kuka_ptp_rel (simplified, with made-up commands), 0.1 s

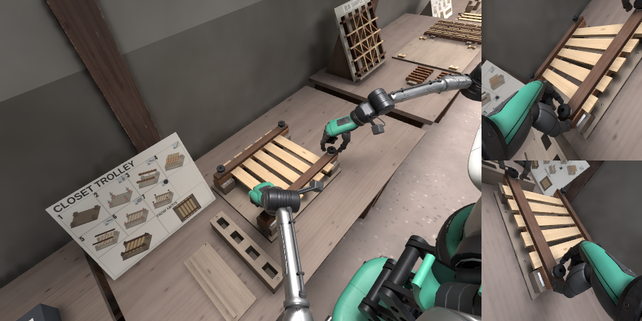R joints 124 58 -103 119 82 -54 30, 526 -108 131, 0 1 -100, 81 59 1, 24, tips 15 20 124, 15 74 126, 7 44 74, -10 40 66, -22 39 59. L joints 134 74 -114 119 85 -56 23, 530 233 131, -1 0 -100, -91 41 1, 24, tips 15 -20 124, 15 -73 126, 6 -43 74, -10 -40 65, -22 -39 59. Torso joints 139. Base. Camera 277 510 758, 54 -41 -73, -69 -72 -10

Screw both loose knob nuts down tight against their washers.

R: GRIP(23.4)
L: PTP_REL {A1 0.02, A2 -0.21, A3 0.00, A4 0.61, A5 -2.03, A6 -0.78, A7 3.37}
L: GRIP(15.7)
